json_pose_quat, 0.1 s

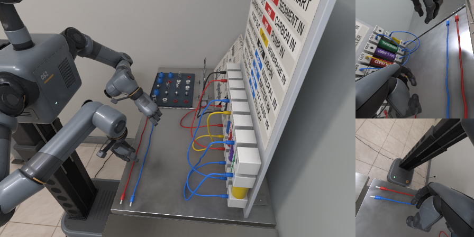R 422 -191 155, 51 2 -86, -76 47 -44, 30, tips 17 24 124, 26 70 125, 6 70 124, -15 70 121. L 454 53 122, 19 30 -94, -75 66 6, 9, tips 17 -28 108, 26 -64 109, 6 -44 75, -13 -40 67. Base. Camera 663 -668 791, -10 74 -67, 99 10 -3
{"right": {"position": [0.422, -0.191, 0.155], "rotation": [0.231, -0.499, 0.825, -0.129], "gripper": 0.030, "thumb": [0.017, 0.024, 0.124], "index": [0.026, 0.070, 0.125], "middle": [0.006, 0.070, 0.124], "ring": [-0.015, 0.070, 0.121]}, "left": {"position": [0.454, 0.053, 0.122], "rotation": [0.149, -0.401, 0.898, 0.098], "gripper": 0.009, "thumb": [0.017, -0.028, 0.108], "index": [0.026, -0.064, 0.109], "middle": [0.006, -0.044, 0.075], "ring": [-0.013, -0.040, 0.067]}, "base": [0.000, 0.000, 0.000]}

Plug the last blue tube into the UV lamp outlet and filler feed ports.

{"right": {"position": [0.412, -0.185, 0.154], "rotation": [0.216, -0.464, 0.853, -0.103], "gripper": 0.029, "middle": [0.006, 0.070, 0.125]}, "left": {"position": [0.443, 0.040, 0.097], "rotation": [0.099, -0.518, 0.847, 0.068], "gripper": 0.010, "index": [0.025, -0.064, 0.109], "middle": [0.006, -0.044, 0.074]}}
